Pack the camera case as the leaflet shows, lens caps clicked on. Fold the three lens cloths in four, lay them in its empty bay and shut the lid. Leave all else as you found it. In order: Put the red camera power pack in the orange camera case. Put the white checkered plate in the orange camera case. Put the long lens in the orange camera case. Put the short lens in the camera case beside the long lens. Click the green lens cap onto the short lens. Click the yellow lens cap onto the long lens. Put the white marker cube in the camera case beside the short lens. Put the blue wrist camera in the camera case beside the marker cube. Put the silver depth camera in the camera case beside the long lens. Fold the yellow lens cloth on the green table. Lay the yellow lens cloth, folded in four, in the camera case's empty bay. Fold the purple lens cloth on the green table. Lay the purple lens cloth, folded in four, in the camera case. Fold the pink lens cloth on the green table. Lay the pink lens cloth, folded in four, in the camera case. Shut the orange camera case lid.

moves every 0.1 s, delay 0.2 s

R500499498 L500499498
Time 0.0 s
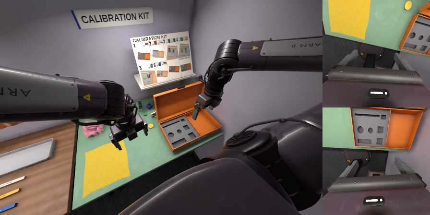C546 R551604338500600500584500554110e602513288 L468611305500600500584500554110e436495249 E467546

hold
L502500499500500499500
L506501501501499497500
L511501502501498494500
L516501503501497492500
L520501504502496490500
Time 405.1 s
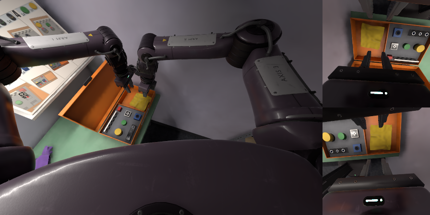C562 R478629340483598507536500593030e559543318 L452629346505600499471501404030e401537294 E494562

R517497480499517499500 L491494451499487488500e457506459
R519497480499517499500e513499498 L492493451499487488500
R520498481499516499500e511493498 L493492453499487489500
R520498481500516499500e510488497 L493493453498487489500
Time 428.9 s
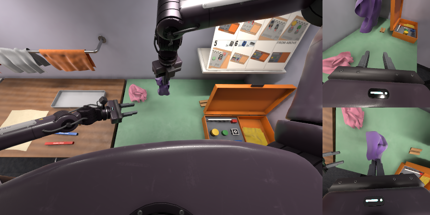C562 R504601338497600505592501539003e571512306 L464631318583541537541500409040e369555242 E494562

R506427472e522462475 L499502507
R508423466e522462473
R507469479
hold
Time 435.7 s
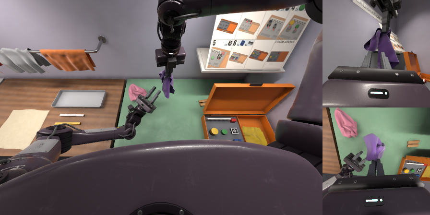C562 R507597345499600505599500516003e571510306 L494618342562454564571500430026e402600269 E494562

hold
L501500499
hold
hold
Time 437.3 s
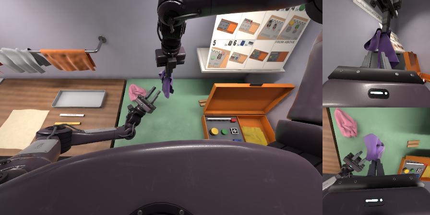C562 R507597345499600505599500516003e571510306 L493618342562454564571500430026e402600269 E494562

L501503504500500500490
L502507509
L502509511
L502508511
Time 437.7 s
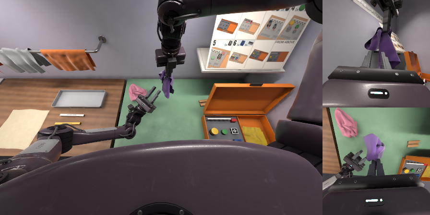C562 R507597345499600505599500516003e571510306 L494619344562454563571500430026e403601269 E494562

L504503509
L506498507
L507496506
L507495504e507499507
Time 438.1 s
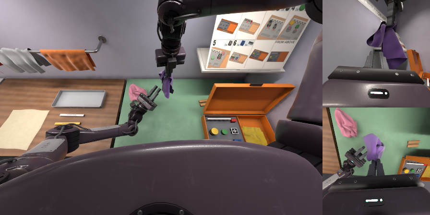C562 R507597345499600505599500516003e571510306 L495622348562454563571500430016e407603270 E494562

L508494499e505498506
L507494494
L504496494
hold
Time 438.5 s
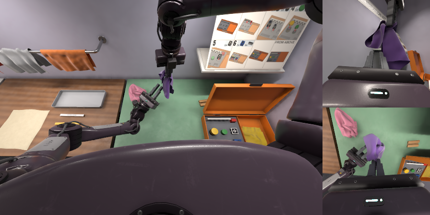C562 R507598345499600505599500516003e571511306 L498620349562454564571500430016e409603272 E494562

hold
hold
hold
hold
hold
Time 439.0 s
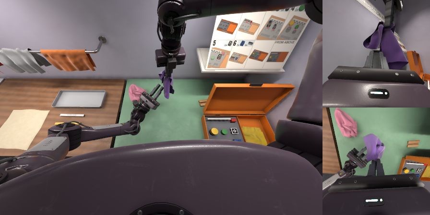C562 R507598345499600505599500516003e571511306 L499620349562454564571500430016e409602272 E494562

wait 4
L502495501
L504491502
L504490502
L504491502
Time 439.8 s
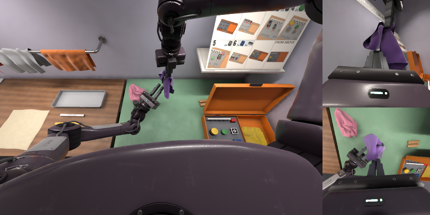C562 R507598345499600505599500516003e571511306 L499618349562454564571500430016e409602273 E494562

L505488503
L505485504
L503490502
hold
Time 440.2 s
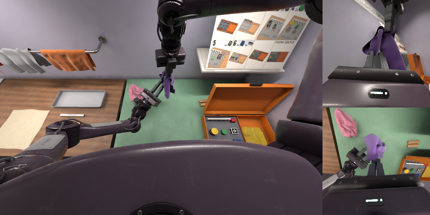C562 R507598345499600505599500516003e571511306 L501614351562454564571500430016e408601274 E494562

hold
L500499499
hold
hold
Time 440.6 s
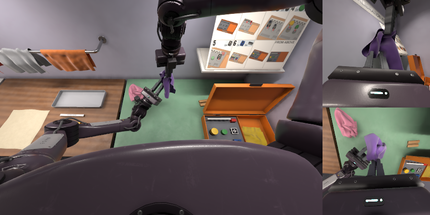C562 R507598345499600505599500516003e571511306 L502612351562454564571500430016e407600275 E494562

L500499499500500500484
hold
hold
hold
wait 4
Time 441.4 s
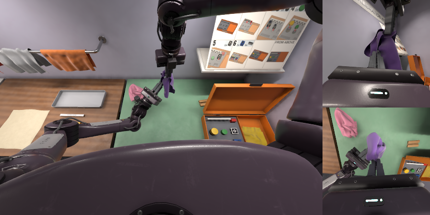C562 R507598345499600505599500516003e571511306 L502612351562455564571500430002e407600275 E494562

hold
hold
hold
hold
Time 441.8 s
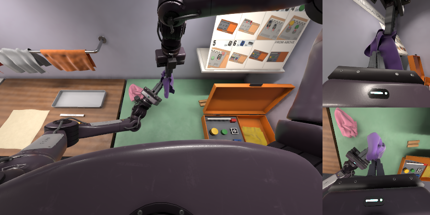C562 R507598345499600505599500516003e571510306 L502612351562455564571500430002e407600275 E494562

hold
R502500499500498501500 L495501497496504500500
R503501499500495501500 L489503494491507499500
R503501499500494500500 L486503493490509499500
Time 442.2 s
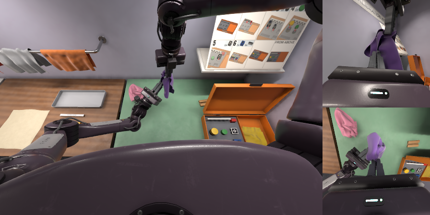C562 R507598345499600505599500516003e571510306 L502612351562455564571500430002e407600275 E494562

R502500498501493500500 L486504493490509500500
R502500499501493500500 L487504493489509500500e481483499
R503500499500494500500 L487503493489509499500
R503500499500494500500 L487503494490509499500
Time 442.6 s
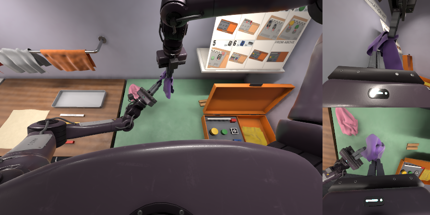C562 R508598345498600505597500526003e573511306 L495614349570464561561487422002e396592273 E494562

R504500499500494500500 L487504493490509500500
R505501499500494500500 L486504493489509500500
R506502498500494500500 L487504494489509500500
R508503498501494500500 L490503497488508501500
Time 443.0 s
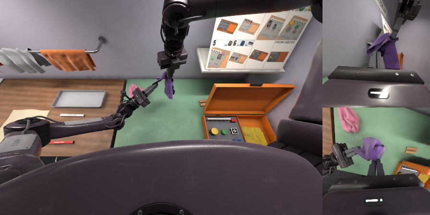C562 R509599345498600505594500534003e573511306 L491616347577472557552475418002e390587271 E494562

R509502500501494500500 L493503502487506502500
R509502500500494499500 L495502504487506502500
R509502499500494499500 L496501505487506502500
R506503498500494500500 L498500504486506503500
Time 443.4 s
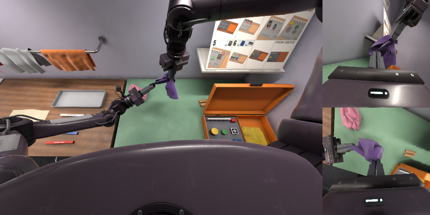C562 R511600345497600505590501543002e576511305 L487617346584483551542461418002e385580269 E494562

R506503498500494500500e502498498 L498500504486506503500
R507503498500493500500 L498499504487507502500e498485507
R506503498500493500500 L498499504487507502500
R507503499500494500500 L499499504487506503500
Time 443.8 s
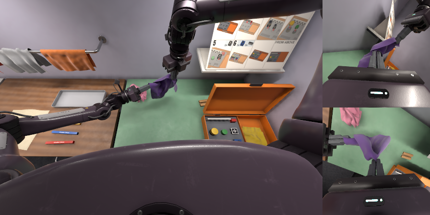C562 R514602345497600504586500551002e578511304 L485617348589496546536445425002e382574269 E494562

R507503499500494500500 L498500504487506503500
R506503498501493500500 L498499503487507503500
R506503498501493500500 L498499503486506502500
R506502499500494500500 L498498503486506502500
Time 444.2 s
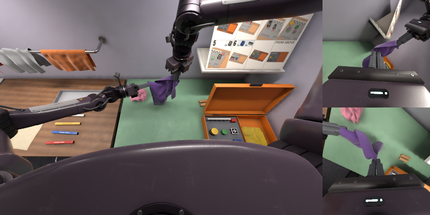C562 R517603345497600504580501560002e580511303 L484618350593507537532432434002e381569271 E494562

R506503499500494500500 L498499503487507503500
R507503498500493500500 L497499503487507503500
R508503498500493501500 L498499503487505503500
R507503499501494501500 L501498504488502505500
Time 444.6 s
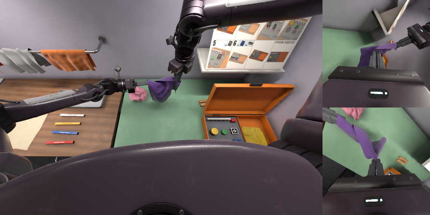C562 R519605345496600504574500568002e581511303 L483617352595517525528421446002e382565274 E494562

R507503498501494501500 L505496505488500508500
R507503498501493501500 L506495505489499509500
R507504498501493500500 L506496505489499510500e509483514
R507504498500494500500 L506497505489498510500e510484515
